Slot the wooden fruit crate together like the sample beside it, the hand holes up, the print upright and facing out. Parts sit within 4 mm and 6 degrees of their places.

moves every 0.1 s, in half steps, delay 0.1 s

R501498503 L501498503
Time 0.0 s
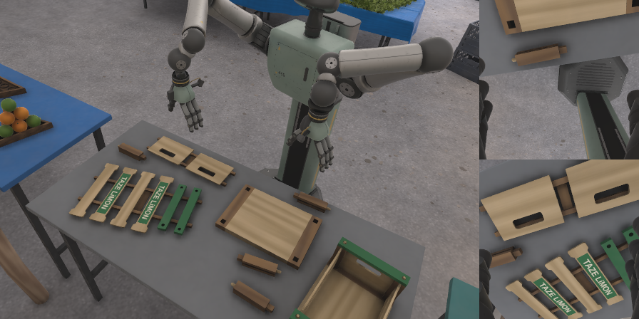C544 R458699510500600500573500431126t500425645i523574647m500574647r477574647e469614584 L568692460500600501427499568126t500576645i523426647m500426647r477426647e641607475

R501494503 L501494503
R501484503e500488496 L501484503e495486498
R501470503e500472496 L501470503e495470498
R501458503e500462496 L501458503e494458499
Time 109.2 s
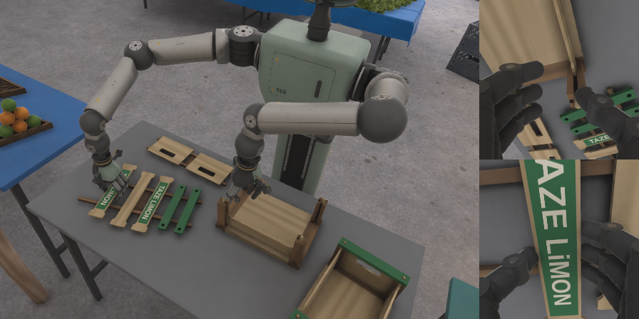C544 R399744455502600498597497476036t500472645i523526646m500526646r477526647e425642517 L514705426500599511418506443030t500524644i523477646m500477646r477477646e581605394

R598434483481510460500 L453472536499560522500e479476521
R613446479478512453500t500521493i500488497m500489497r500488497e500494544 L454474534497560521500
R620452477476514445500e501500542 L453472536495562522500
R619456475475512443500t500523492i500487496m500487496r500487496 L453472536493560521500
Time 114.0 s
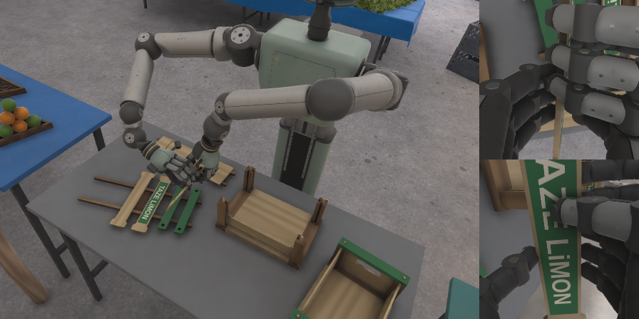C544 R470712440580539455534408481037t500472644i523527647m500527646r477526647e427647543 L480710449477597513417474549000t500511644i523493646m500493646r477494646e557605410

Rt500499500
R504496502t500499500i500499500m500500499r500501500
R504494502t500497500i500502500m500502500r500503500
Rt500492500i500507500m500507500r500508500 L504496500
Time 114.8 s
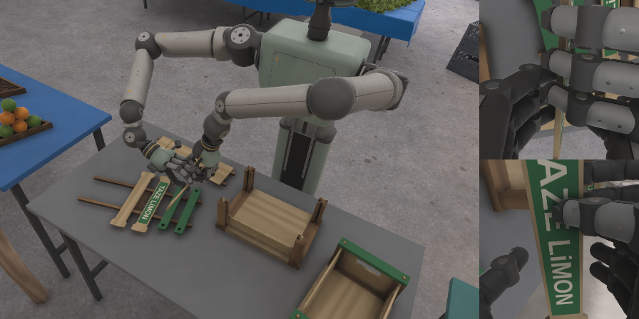C544 R470711440580539455534408481061t500460644i523542646m500539646r477539646e427646544 L480709449477596513417474549000t500511644i523493646m500493646r477494646e558605410

R498494504t500487500i500510500m500511500r500511500 L507498499500498500500
R475486517t500487500i500506501m500512500r500511500 L524492485504482495500
R458478534500498500500t500488500i500505501m500511500r500511500 L547486469508464488500
R484466559502496496500t500493500 L560484459510452483500e539492472
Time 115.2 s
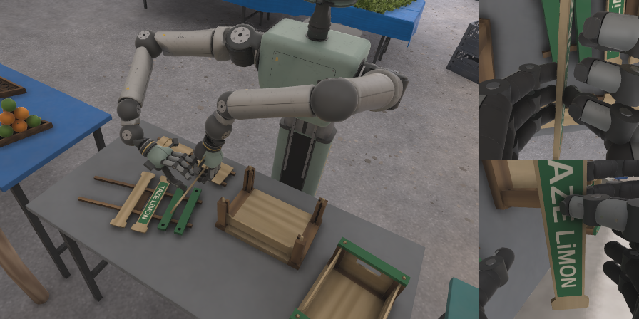C544 R466710442580540455534408480089t500446645i523556646m500553647r477553647e427645545 L483708447479597513412475541000t500511644i523493646m500493646r477494646e559604408

R527460580504494491500t500496500 L562484451511444481500
R566460587506490487500i500505500 L558486454511438481500
R584466576506488487500i500501500 L556492464509440480500
R586474567506490487500 L552496462509440480500
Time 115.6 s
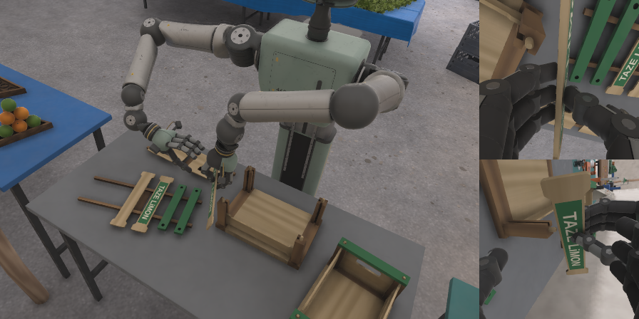C544 R473702458584536460529407478099t500441645i523559647m500558647r477558647e430639556 L495706438486598512401486499000t500511644i523493646m500493646r477494646e568603402

R578478560505490489500 L552500462507440479500
R569480551506492492500 L552500462505440480500
R559482544505494494500 L554498463503440479500e524502485
R548486535502496495500 L555498461502440481500e526502486
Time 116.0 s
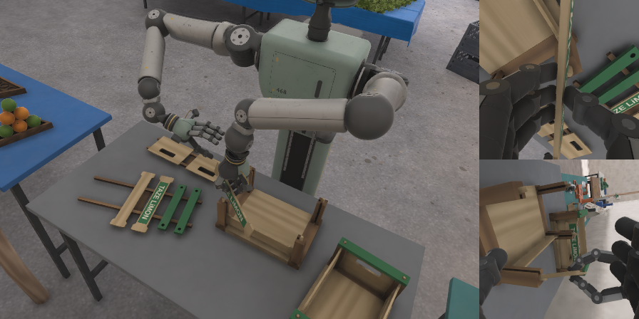C544 R488698469589532466525406476099t500441645i523558647m500558647r477558647e433634565 L505706430494599513408500460000t500511644i523493646m500493646r477494646e575606396

R536490527502496496500 L558500460500440480500e529504485
R521494516 L560504459500444480500
R509496504 L556506459498452484500
L542516471499466488500
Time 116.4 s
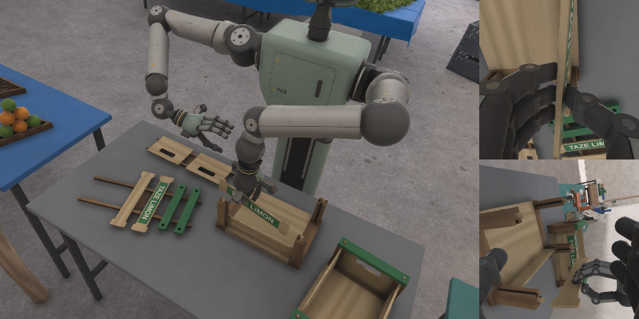C544 R496696475590530469523406475099t500441645i523558647m500558647r477558647e435632568 L519706420504599512439512421000t500511644i523493646m500493646r477494646e582606393

L525524483499482493500
L512516492497492497500
L504504500
hold
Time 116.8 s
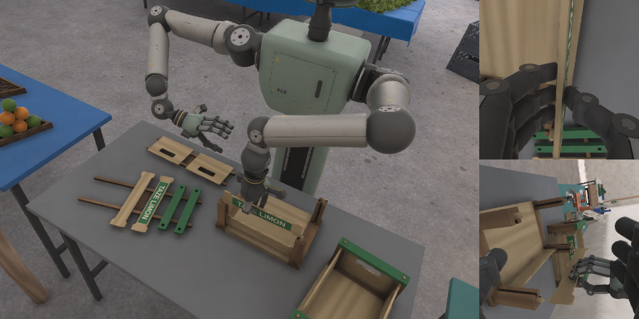C544 R496696475590530469522406475099t500441645i523558647m500558647r477558647e435632568 L523710417507599512451514414000t500511644i523493646m500493646r477494646e585609391

hold
L507496510503504499500
L508494517503506497500
L505494513501506498500
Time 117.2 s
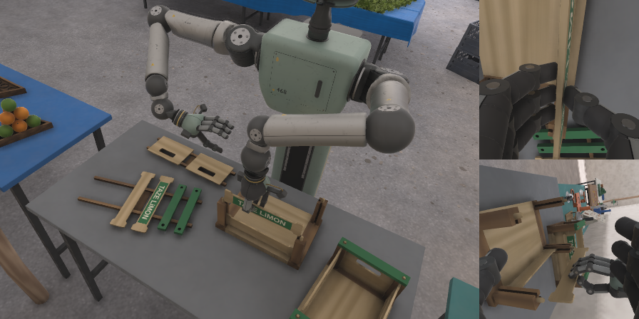C544 R496696475590530469523406475099t500441645i523558647m500558647r477558647e435632568 L524709418508599513449515415000t500511644i523493646m500493646r477494646e585609391

L504496506
L504498502500500500500
hold
hold
hold
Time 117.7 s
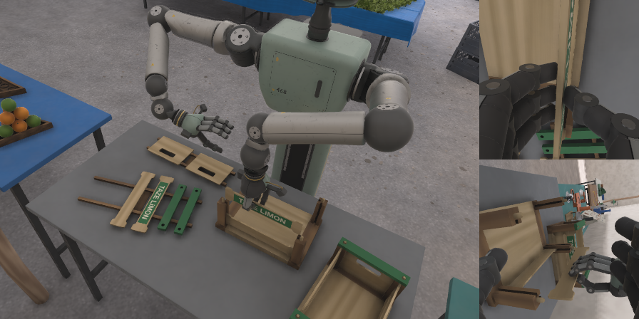C544 R496696475590530469523406475099t500441645i523558647m500558647r477558647e435632568 L524709419509599513448515416000t500511644i523493646m500493646r477494646e585609391

L503500499
L503508499
L504514500
L504516502
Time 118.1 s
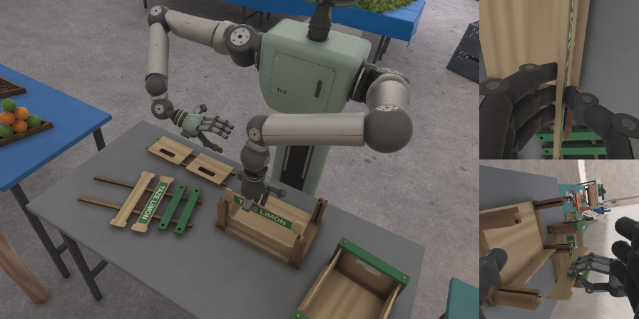C544 R496696475590530469523406475099t500441645i523558647m500558647r477558647e435632568 L524710419509599513448516416000t500511644i523493646m500493646r477494646e584609391

L502514501
L502512501
L504512502
L504512502
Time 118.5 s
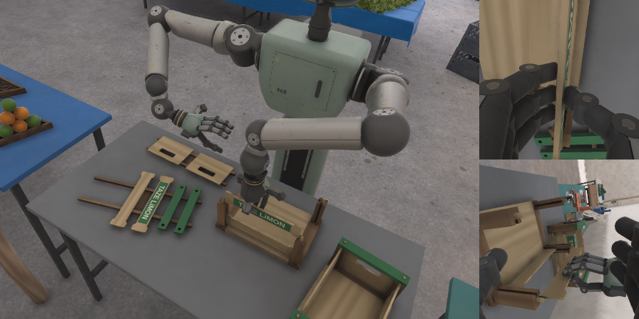C544 R496696475590530469523406475099t500441645i523558647m500558647r477558647e435632568 L524713419509599513448516416000t500511644i523493646m500493646r477494646e584612391

L502514501
L503514499
L502514501
L501512503
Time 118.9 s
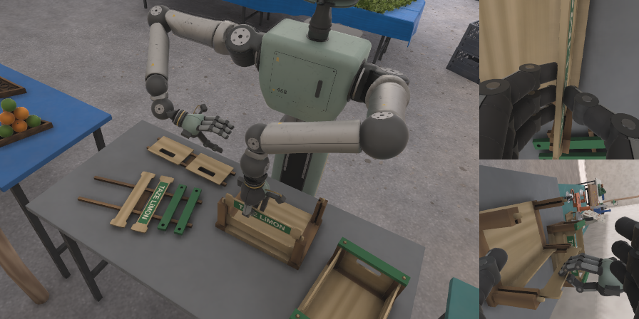C544 R496696475590530469523406475099t500441645i523558647m500558647r477558647e435632568 L524716419509599513448515416000t500511644i523493646m500493646r477494646e583613390

hold
hold
hold
R482512520491496516500t500498500i500501500m500502500r500502500 L502518501
R460526539482490531500t500495500i500505500m500505500r500505500e515492524 L504536500
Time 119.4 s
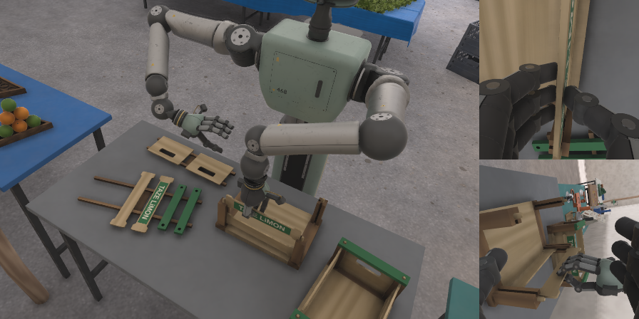C544 R496696475590530469523406475099t500441645i523558647m500558647r477558647e435632568 L524717419509599513448516416000t500511644i523493646m500493646r477494646e583614390

R453532547477484542500t500492500i500508500m500508500r500508500e515488529 L504546500
R453532547474478548500t500492500i500510500m500510500r500510500 L502548501501498503500
R455532546475474550500t500490500i500511500m500511500r500511500 L501540503
R458528540477474551500t500494501 L504530500
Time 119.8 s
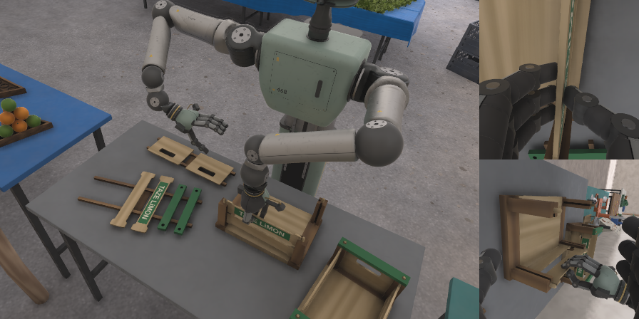C544 R486703484582550472550414495115t500433645i523566647m500566647r477566647e438629574 L524725419508599513448515416000t500511644i523493646m500493646r477494646e582619389

R460526539480470550500t500495501m500504500 L504516500
R463526538480466548500t500496500
R464526536483464547500
R465524534486464546500 L504508500
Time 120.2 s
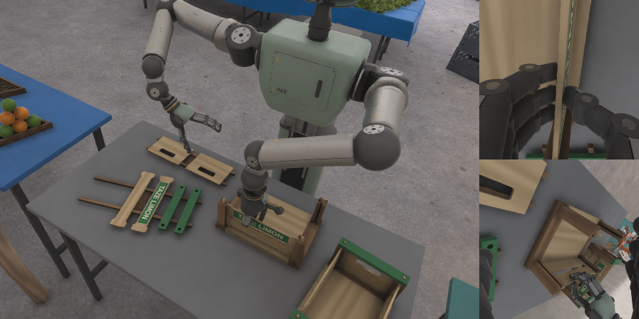C544 R477709492567571477574436518126t500426646i523574647m500574647r477574647e442625578 L524728418508599513449515416000t500511643i523493646m500493646r477494646e582621389

R464526536488462545500
R464526536491458544500
R463526538494456543500
R462528540496456542500
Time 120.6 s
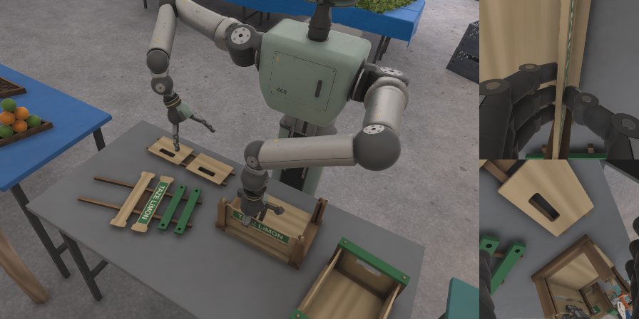C544 R466716501542590486581470550126t500424645i523574647m500574647r477574647e444622580 L524728418508599513449515416000t500511643i523493646m500493646r477494646e582622389

R460532541501456542500e500500504
R457534542503456541500
R458536540506458536500
R463538538506466529500
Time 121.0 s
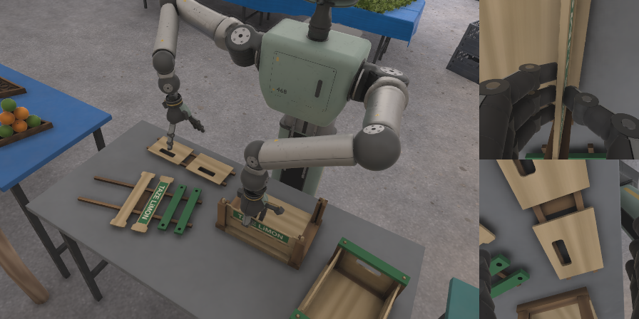C544 R458723509519598494568492573126t500424645i523574647m500574647r477574647e444621580 L524728418508599513449515416000t500511643i523493646m500493646r477494646e582621389

R477538527504478520500
R490534513502490510500
R498522505500496504500
hold
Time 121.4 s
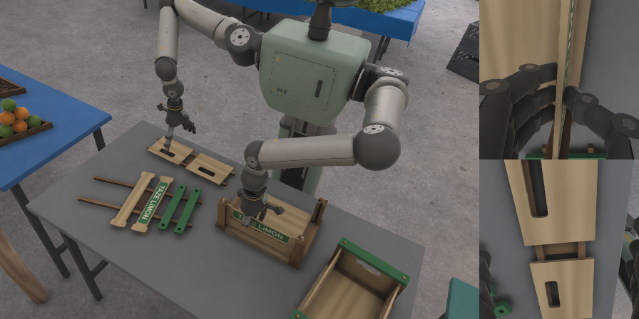C544 R450732517501600500550500586126t500424645i523574647m500574647r477574647e443621579 L524728418508599513449515416000t500511643i523493646m500493646r477494646e582621389

hold
hold
hold
hold
R501496498
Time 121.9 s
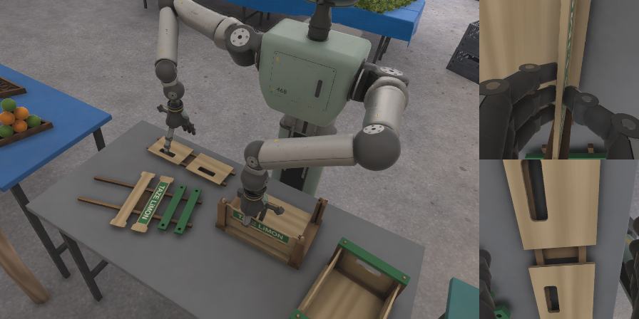C544 R450733517500600500550500587126t500424645i523574647m500574647r477574647e443621579 L524728418508599513449515416000t500511643i523493646m500493646r477494646e582621389

hold
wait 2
L502498501
hold
hold
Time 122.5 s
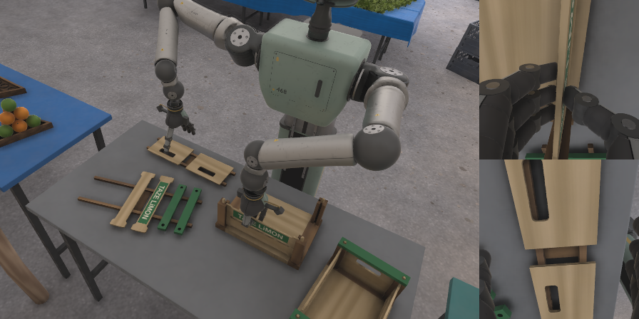C544 R449733517500600500550500587126t500424645i523574647m500574647r477574647e443621579 L524728418508599513449516416000t500511644i523493646m500493646r477494646e582621389

hold
R504528502t500501500m500499500 Lt500479488i500513495m500512495r500514493
R504558502t500505500i500496500m500496500r500496500 Lt500490495i500506498m500506498r500507497
R502568501t500508500i500492500m500492500r500493500 L503500499t500501500i500500499m500500499r500500501
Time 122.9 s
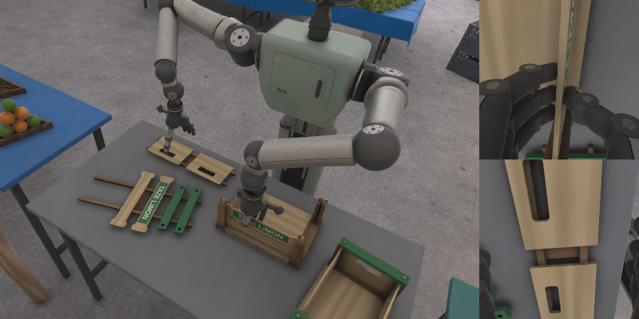C544 R450735517500600499550500587126t500424645i523574647m500574647r477574647e442622578 L524728418508599513449516416000t500511644i523493646m500493646r477494646e582621389

R502562501t500510500i500490500m500491500r500490500 Li500499500m500499500r500499500
R503552503t500510499i500490499m500490499r500490499
R504538502t500508499i500490499m500490499r500490499 Lt500500499i500499500m500499500r500499499
R504520502t500507500i500496500m500496500r500496500 Lt500502500i500498500m500498500r500498500
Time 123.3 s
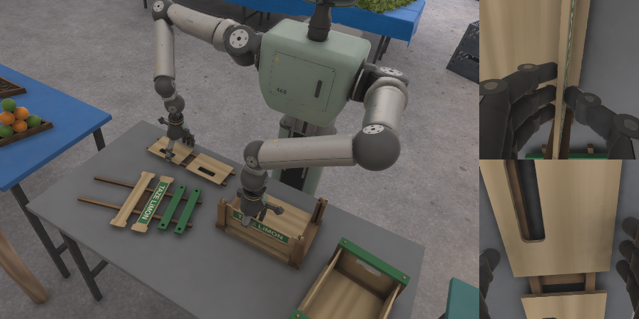C544 R449749517500600500550500587110t500435646i523562647m500563647r477562647e438628572 L524728418508599513449516416003t500513644i523491646m500491646r477492647e582621389

Rt500500502 L504498502t500506500i500493499m500493499r500493499
R502502501502500501500t500514504i500492502m500492502r500492502 L502484501t500512501i500490500m500489500r500488500
R502500501t500527503i500485502m500485502r500485502 L502468501t500512501i500489501m500488501r500487500
Rt500531502i500484502m500484502r500483502 L502454501t500508501i500492501
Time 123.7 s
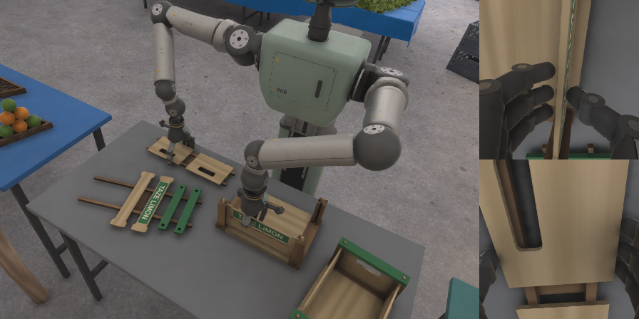C544 R450752517500600500550500587108t500435646i523560646m500560646r477560646e437630571 L525728418508599513449516416011t500516644i523487646m500487646r477488646e582621389

Rt500532500i500481501m500481501r500481501 L503444503t500503500
Rt500532500 L502442501
L502448501
L502466501
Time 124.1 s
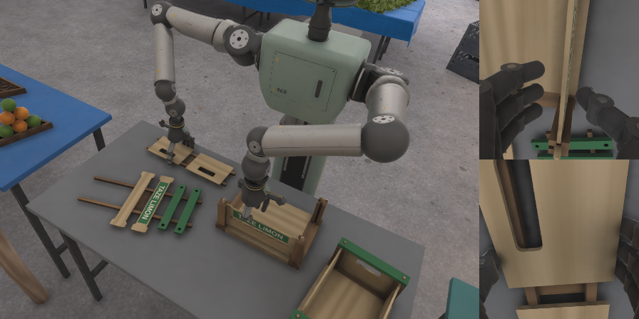C544 R450752517500600500550500587104t500437646i523558647m500559647r477559647e437630571 L524716418508599513449515416030t500525645i523478647m500478647r477477647e585614389

hold
hold
hold
R503470499498498499500 L483484508500482504500
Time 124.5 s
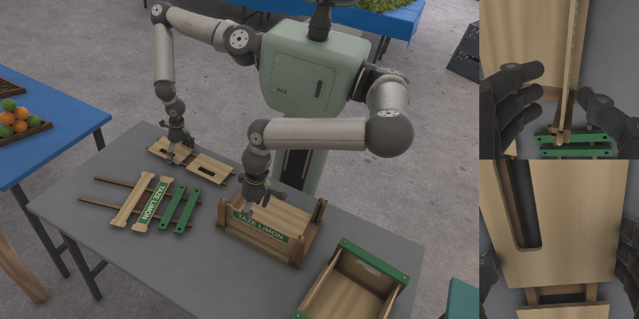C544 R450752517500600501550499587104t500437646i523558647m500559647r477559647e437630571 L524712418508599513449515416030t500525644i523477647m500477647r477477647e585612390

R504440495497496497500 L462470516503464508500
R513430475492482490500 L454464519505452509500
R521434453487466481500 L456464520505446509500e500502500
R527444435480456476500 L457466518507444510500e506504496
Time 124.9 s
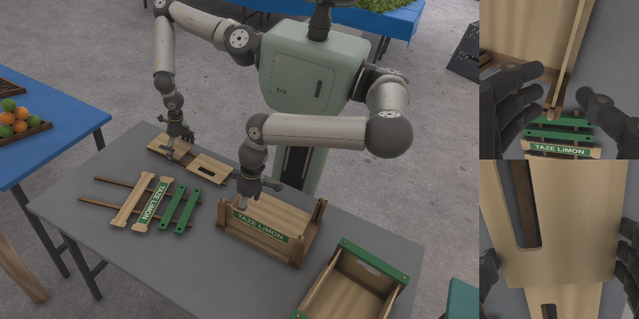C544 R451742514504600497545500590104t500437646i523558647m500558647r477559647e440625575 L517707421500599516469515406030t500525644i523477647m500477647r477477647e586612390

R530454428474450471500 L457468518510444511500e507512494
R530464428469450473500 L459470517513444510500e507514494
R528468429465450475500 L461470518514442508500
R529472436462452476500 L464470517516444509500
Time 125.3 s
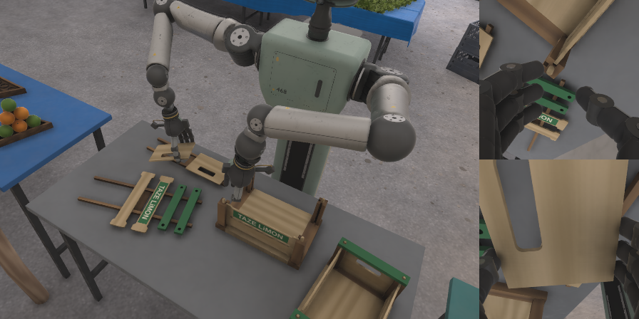C544 R457732499527595485511512599104t500437646i523558647m500558647r477559647e439625574 L507700425486597519509521403030t500525644i523477647m500477647r477477647e587614389

R529472436460454477500 L462470516518444508500
R527472435456456480500 L460470515521446507500
R526472437454458481500 L459470517521446507500
R528472438451460482500 L457470518524446506500
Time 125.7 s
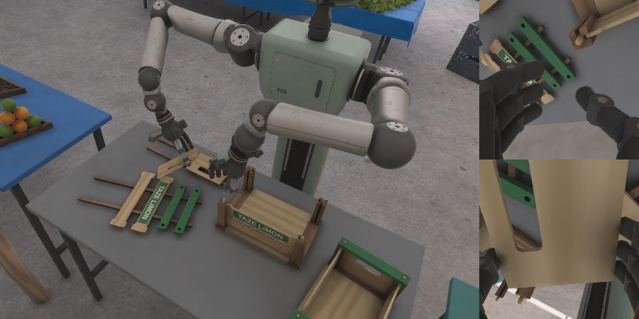C544 R463725484550582472481542589104t500437646i523558647m500558647r477559647e436629570 L497694429472593523546534418030t500525644i523477647m500477647r477477647e588618387

R530472434449462486500 L455472521525450507500
R531472433447466487500 L453478522524456506500
R532470429445470486500 L453488521520462505500
R532470429449474488500 L464508517512478503500e477514507
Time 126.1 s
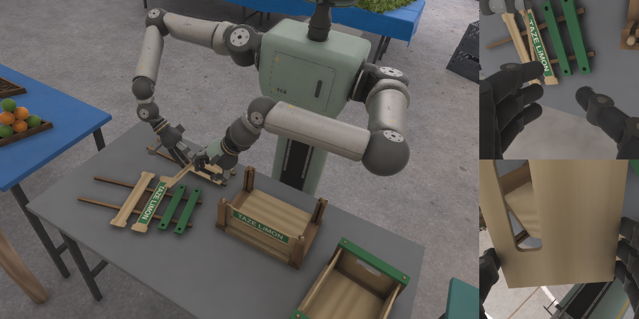C544 R470719469568562462466573559104t500437646i523558647m500558647r477559647e433635564 L486688433459587525570548448030t500525644i523477647m500477647r477477647e586624387

R531472433455480493500 L482524511505492502500e484512506
R526476444465488495500 L495518506e489516504
R521480459476492496500 Le495508502
R514488480487496499500
